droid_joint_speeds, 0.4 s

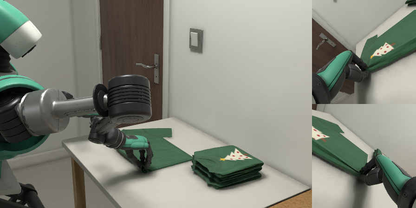R joints -55 133 42 138 18 -72 117, 471 -136 29, 31 0 -95, 95 -2 31, 0, tips 15 36 125, 22 51 126, 4 51 126, -12 47 122, -28 49 109. L joints 54 70 -65 138 11 -66 77, 482 182 29, 31 -2 -95, -95 2 -31, 1, tips 16 -34 125, 21 -51 126, 7 -50 126, -12 -47 122, -28 -88 110. Torso joints 183. Base. Camera -91 -1097 593, 51 80 -30, 84 -54 1

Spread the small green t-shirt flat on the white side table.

[-0.04, 0.00, -0.03, 0.09, -0.08, -0.10, 0.06, 1.00, 0.000, 0.000, 0.000, 0.000, 0.000, 0.000, 0.000, 0.000, 0.000, 0.000, 0.000, 0.000, 0.000, 0.000, 0.000, -0.08, 0.07, -0.02, 0.10, -0.10, -0.01, 0.08, 1.00, 0.000, 0.000, 0.000, 0.000, 0.000, 0.000, 0.000, 0.000, 0.000, 0.000, 0.000, 0.000, 0.000, 0.000, 0.000, 0.000, 0.000, 0.000, 0.000]
